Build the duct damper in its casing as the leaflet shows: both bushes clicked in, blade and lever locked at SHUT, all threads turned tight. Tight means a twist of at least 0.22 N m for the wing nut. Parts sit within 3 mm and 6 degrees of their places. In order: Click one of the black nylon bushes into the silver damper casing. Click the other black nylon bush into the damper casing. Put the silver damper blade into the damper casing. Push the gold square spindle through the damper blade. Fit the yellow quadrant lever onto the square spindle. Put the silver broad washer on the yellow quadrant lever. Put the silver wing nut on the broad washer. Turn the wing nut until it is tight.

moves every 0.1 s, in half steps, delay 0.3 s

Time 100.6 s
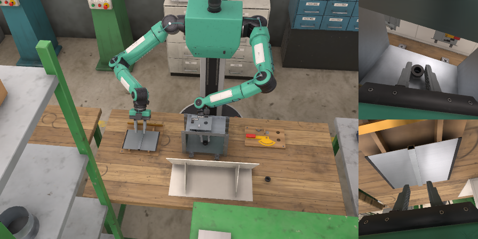C548 R432875560494586450599500489036e395843670 L522884548507549413400500492028e599812590

hold
hold
L503508493
L503500493
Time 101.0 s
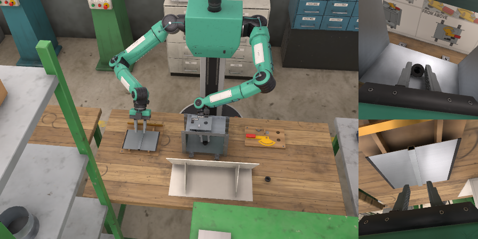C548 R432875561494586450599500489036e395843670 L522885548507549413400500492028e598812590

L506490492
L513484493
L521486495
L523498501e512492499
L514506505
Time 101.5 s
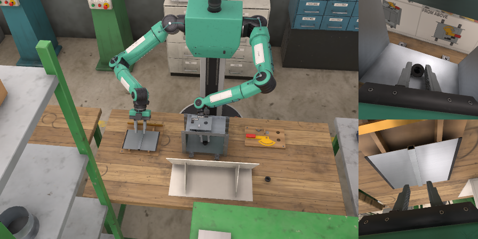C548 R432876560494587450599500489036e395843670 L522884548506551414400500493028e600811590

L507508503
hold
hold
hold
